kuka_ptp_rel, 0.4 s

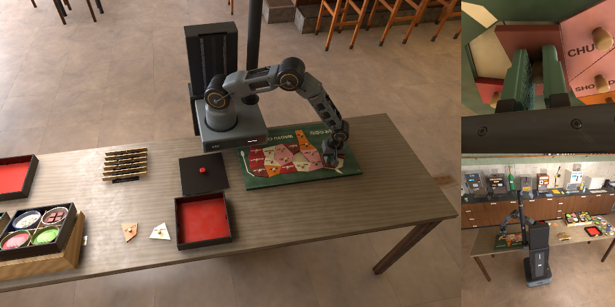R joints -63 56 84 -1 40 75, 295 465 39, 0 -1 -100, -19 -98 0, 13. Torso joints 564. Base. Camera 1076 -150 1148, -63 12 -77, 19 98 0

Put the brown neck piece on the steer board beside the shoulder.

PTP_REL {A1 -1.39, A2 1.35, A3 -1.48, A4 -4.68, A5 0.83, A6 5.31}
GRIP(0.0)
